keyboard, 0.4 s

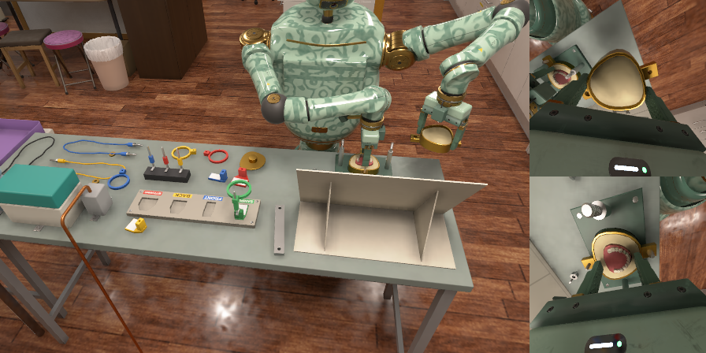R 293 793 955, 0 100 -1, 16 1 99, 56. L 468 670 882, 0 100 1, 66 0 -75, 96. Base. Camera 855, -3 67 74, 100 4 0

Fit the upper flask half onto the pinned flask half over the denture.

R> a48 r62 w7 e1 L> a52 f2 w12 e20 x10
